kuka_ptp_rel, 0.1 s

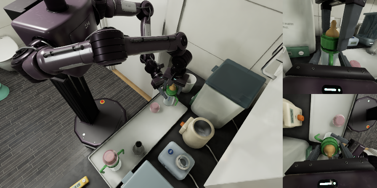R joints 113 -9 -127 62 -63 39 82, 564 36 142, 0 -1 -100, -99 16 0, 66. L joints 70 47 -119 104 36 -13 -112, 565 37 88, 74 -65 -17, -66 -75 0, 57. Torso joints 735. Base. Camera 540 -462 775, -16 54 -83, 95 31 2

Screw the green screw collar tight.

R: PTP_REL {A1 -0.39, A2 0.22, A3 0.80, A4 -0.28, A5 -0.98, A6 -0.62, A7 -11.77}
R: GRIP(66.9)
L: GRIP(50.1)
